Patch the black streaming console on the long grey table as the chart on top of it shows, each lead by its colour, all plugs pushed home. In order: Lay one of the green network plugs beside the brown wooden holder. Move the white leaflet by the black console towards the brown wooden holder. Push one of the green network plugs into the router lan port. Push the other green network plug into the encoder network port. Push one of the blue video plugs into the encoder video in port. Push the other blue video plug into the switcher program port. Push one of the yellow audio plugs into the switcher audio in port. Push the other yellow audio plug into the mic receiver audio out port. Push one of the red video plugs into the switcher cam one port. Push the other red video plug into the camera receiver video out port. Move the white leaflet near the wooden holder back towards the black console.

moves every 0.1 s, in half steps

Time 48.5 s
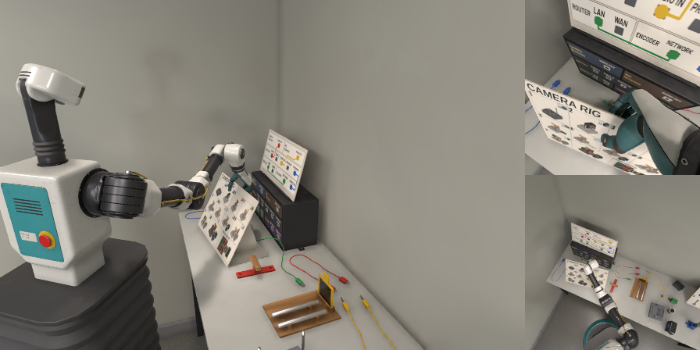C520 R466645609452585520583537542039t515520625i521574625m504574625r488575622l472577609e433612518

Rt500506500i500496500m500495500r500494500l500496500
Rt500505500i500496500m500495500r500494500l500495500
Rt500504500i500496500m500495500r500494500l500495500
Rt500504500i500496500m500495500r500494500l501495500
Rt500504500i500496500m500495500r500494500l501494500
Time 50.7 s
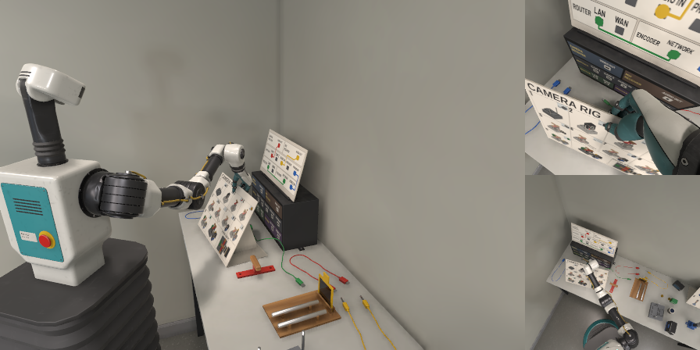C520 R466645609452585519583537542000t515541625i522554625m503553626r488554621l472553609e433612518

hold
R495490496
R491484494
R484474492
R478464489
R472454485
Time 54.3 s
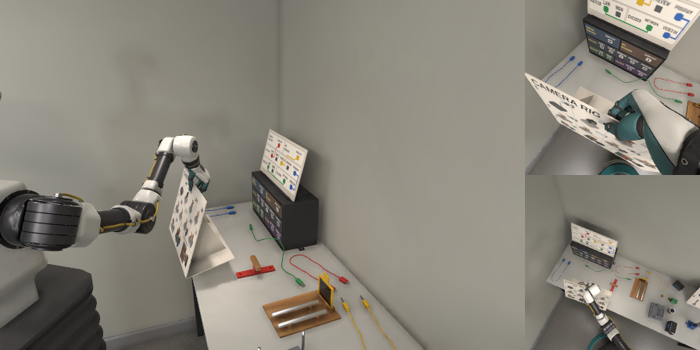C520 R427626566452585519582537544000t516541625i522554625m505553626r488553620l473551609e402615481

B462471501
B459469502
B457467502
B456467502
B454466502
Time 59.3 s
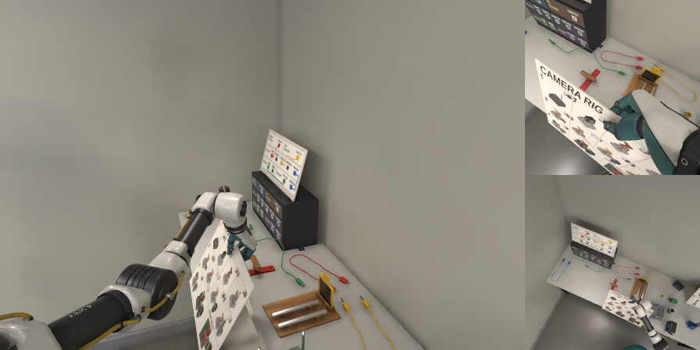C520 R474646480451585518581537546000t519542624i524555626m504551625r488552620l473551609e441609389

Rt497529486i495485493m501494497
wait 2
R499510498
Rt496529486
hold
R498496501500500500500
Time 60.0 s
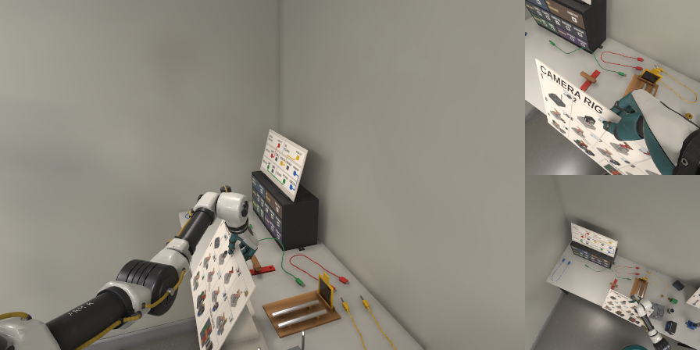C520 R475646481451585518581537546000t519541625i523554625m505551625r488552620l473551609e441607390

hold
Rt495528487i497484493
hold
hold
R498494497t495526487i498482492
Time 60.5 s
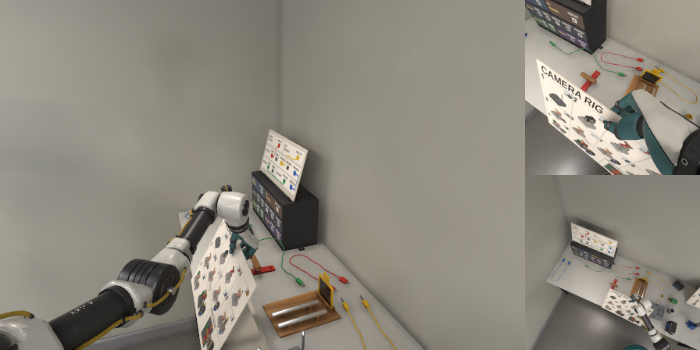C520 R475646482451585518581537546000t518543624i522556626m505552626r488552620l473551609e441607390

hold
hold
Ri493485493
hold
Ri493483492
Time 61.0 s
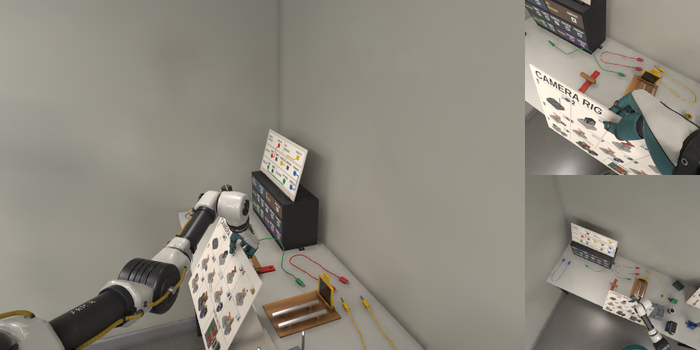C520 R475645482451585518581537546000t517542624i523556626m505553626r488552620l473551609e441606390

hold
Ri499481492m500490495
R498494497
hold
Ri494483492m500491495
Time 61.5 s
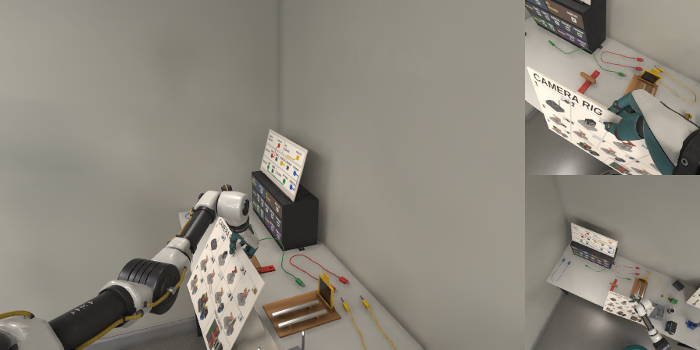C520 R475645482451585518581537545000t516541625i527554626m505553626r488552620l473551609e441606390

hold
R496494498t499526488
R496496498t500513495i499492497m501495498
Rt501499500i502499500m501500500r500500499
Rt501497500i503502500m500502500r500502500l500502500
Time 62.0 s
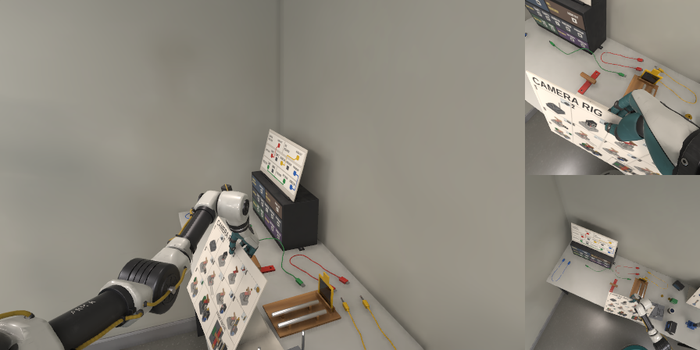C520 R475645482451585518581537546000t515540625i524555626m505554626r488553620l473551609e441606390

Rt501496500i503504500m500504500r500505500l500505500
Rt500489499i502513500m500513500r500512501l500513500
Rt500479500i500521499m500516499r500518501l499519501
Ri496521498m500513499r500513501l500519501
Rt500490500i496511498m500510499r500510501
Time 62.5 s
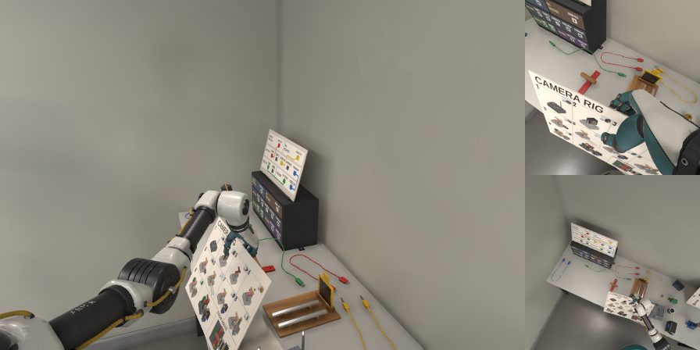C520 R475645482451585518581537546041t515520625i524579625m504571625r488571621l472574610e441606390

Ri496500500m500505500l500506499
Ri498495501
hold
Rr500501500
Ri499499500
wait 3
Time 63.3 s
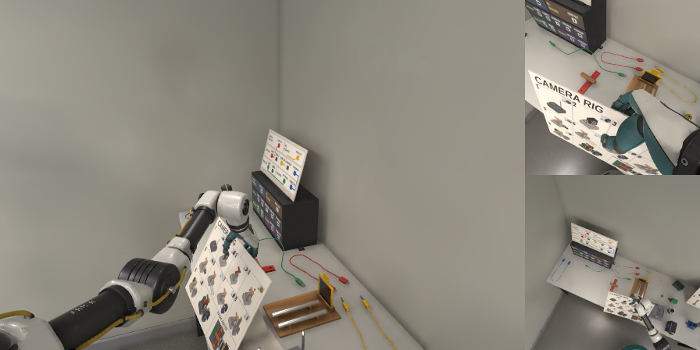C520 R475645482451585518581537546042t515518624i521575625m504575625r488576622l472577609e441606390

R501498494
R508500487497500500500
R520486480
R532462479498500501500
R531452482
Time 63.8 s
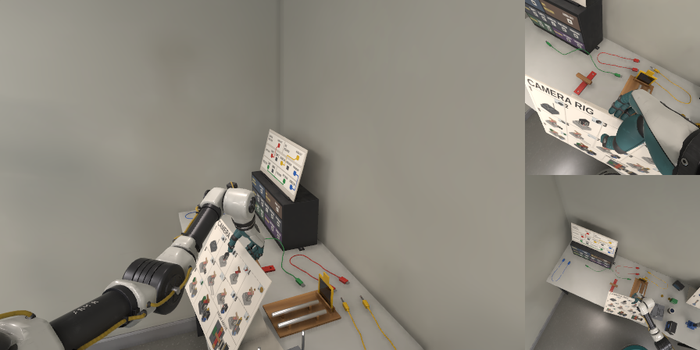C520 R480641479450585517581538545042t515518624i521575625m504575625r488576622l472577609e444606389

R521458488
R509474491
R502486496
hold
hold
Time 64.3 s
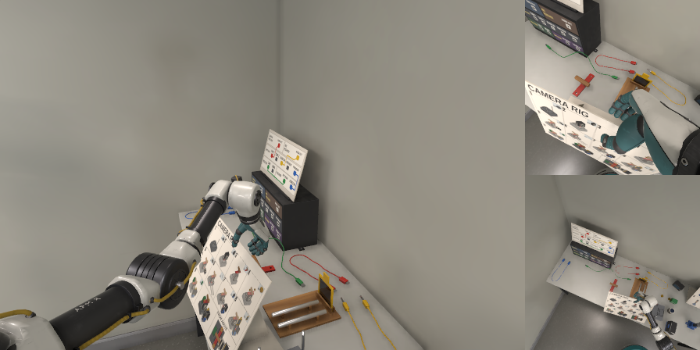C520 R483637478450585517581538545042t515518624i521575625m504575625r488576622l472578609e446603389

R498496497t500501500i500499500m500499500r500499500l500497500
R503486493t500505500i500495500m500495500r500495500l500495500
R510474490500498497500
R522452486501494494500t500503500i500499500m500499500r500496500
R533436481500490493500t501511498i500495499m500497499
R543418474499488491500t500505499i500497499m500498499
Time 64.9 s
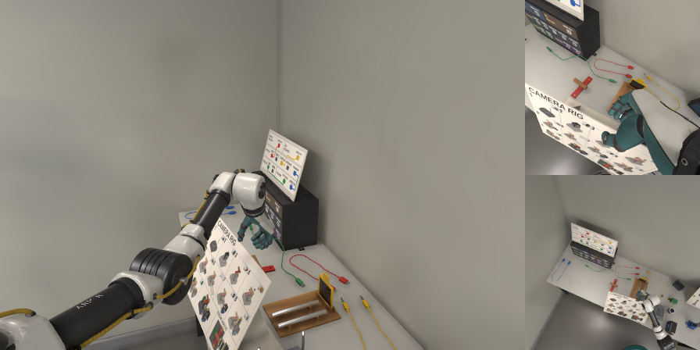C520 R488629475452587515580536548030t515525624i521570625m504571625r488570622l472573609e449599389

R545408467500486490500t501511497i500493499m500495499
R546402462500486490500t499495501i500502501m500501501
R546402457500486490500
R544402456499486491500
R540406453499486491500
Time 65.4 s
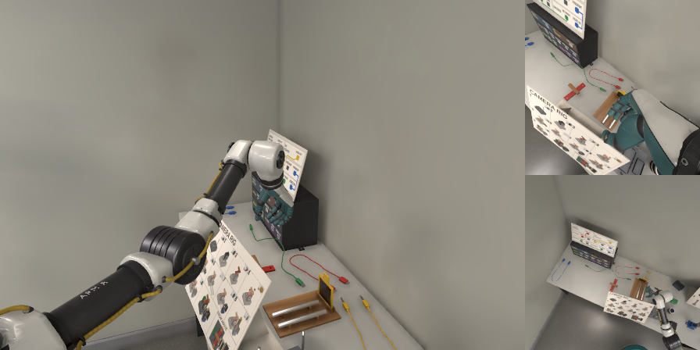C520 R501606466458590509576529558030t515525624i521569625m504570626r488570622l472573609e457586388

R533414454500488493500
R528428457500490493500
R518446467501492494500
R511464477500494497500
R502482489
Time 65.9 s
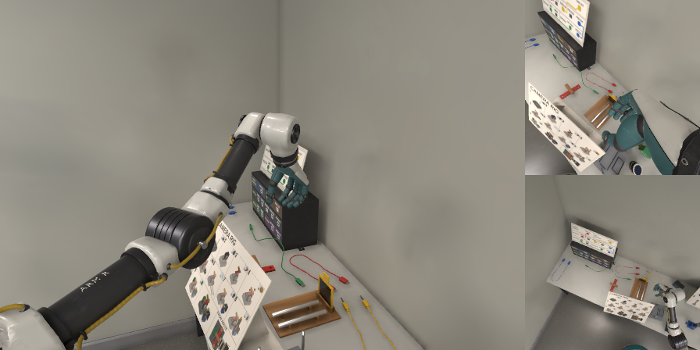C520 R508590457462592506572526564031t515524624i521570625m504570626r488570622l472573609e461576385

hold
hold
hold
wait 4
B501501500
B503503498
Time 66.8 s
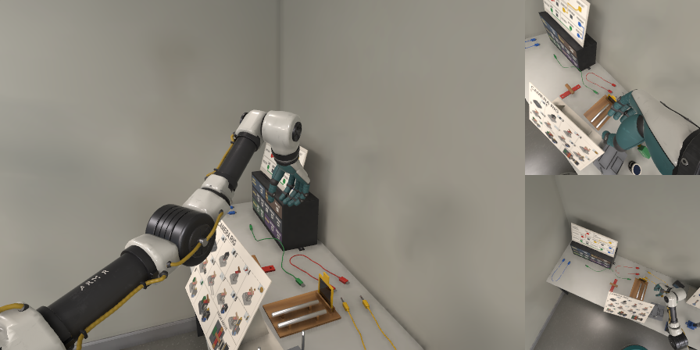C520 R509590457462592506572526564031t515524624i521570625m504570626r488570622l472573609e461575385

R494498499 B505506496
B509510493
B512514491
R493496500 B515518489
B518522487
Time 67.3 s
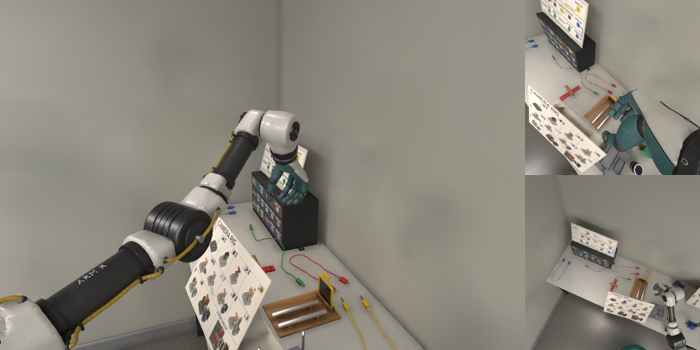C520 R508590460462592507574526562031t515524624i521570625m504570626r488570622l472573609e458575389

B521525484
B524528482
B527531480
B530533479
B532536476
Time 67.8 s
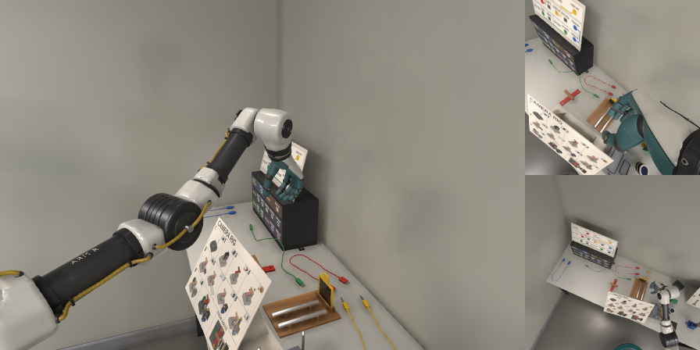C520 R506590467463592509578526557031t515524624i521570625m504570626r488570622l472573609e452575400

B535540474
B537543473
B540545472
B542547470
B544549468
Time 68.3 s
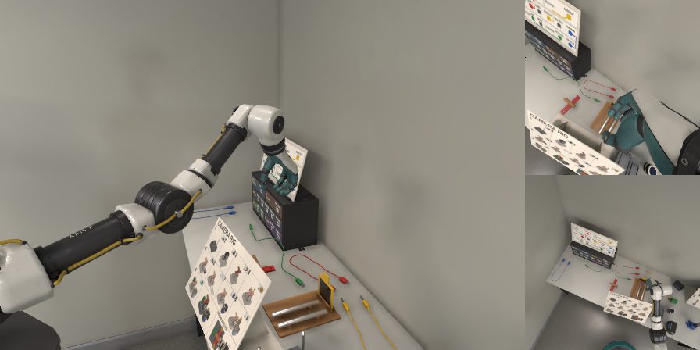C520 R504590479464592513583526549031t515524624i521570625m504570626r488570622l472573609e444575418

B545550467
B547552466
B548554465
B550556464
B551557463
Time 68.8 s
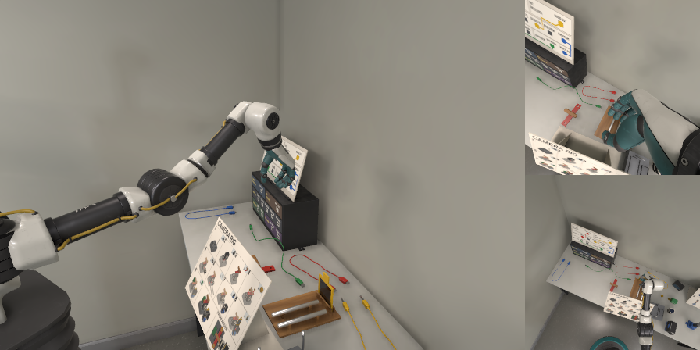C520 R505590493466592517589526539031t515524624i521570625m504570626r488570622l472573609e437575440

B552557463
B553559462
B553559462
B553559461
B553558461
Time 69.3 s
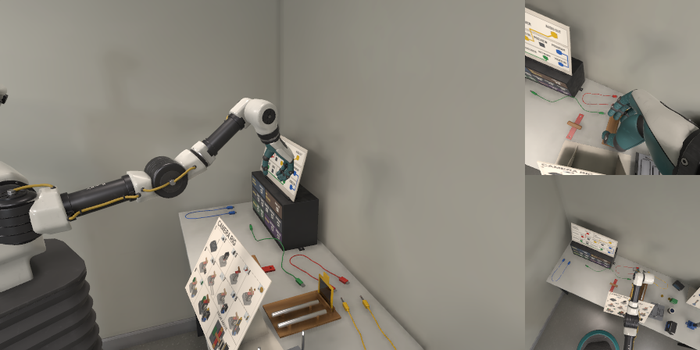C520 R506590510468592522593526526031t515524624i521570625m504570626r488570622l472573609e433575466

B553559462
B553559462
B552557463
B551557463
B551557463
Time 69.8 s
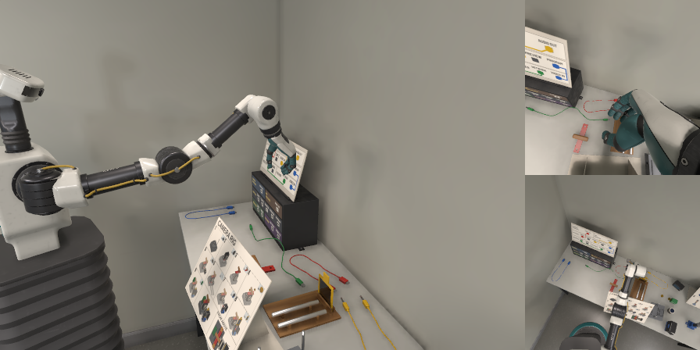C520 R511590525472592526596526513031t515524624i521570625m504570626r488570622l472573609e432575492

B549555464
B548553465
B546551466
B545550468
B544549469
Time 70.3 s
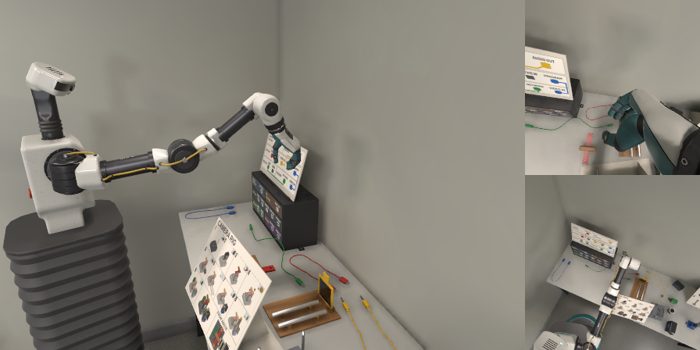C520 R516590538475592529597526501031t515524624i521570625m504570626r488570622l472573609e434576515

B541546470
B538543472
B537542473
B534539475
B531536477
